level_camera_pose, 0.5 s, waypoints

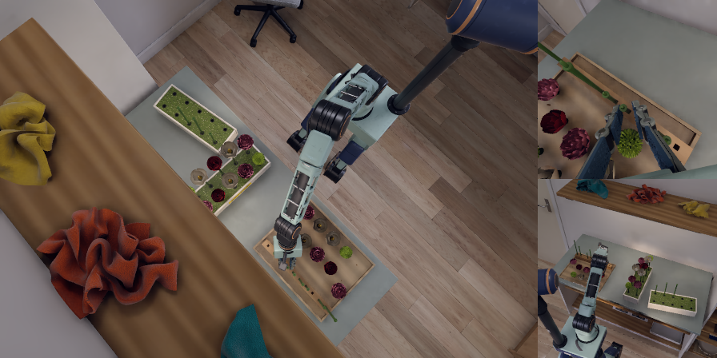R 70 1171 -124, 4 86 -50, -100 1 -6, 22. Base. Camera 1260, 0 98 18, 100 0 0
R517793219504586450400501494022 B500500500

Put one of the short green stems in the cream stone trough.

R518793219504586450400501494001
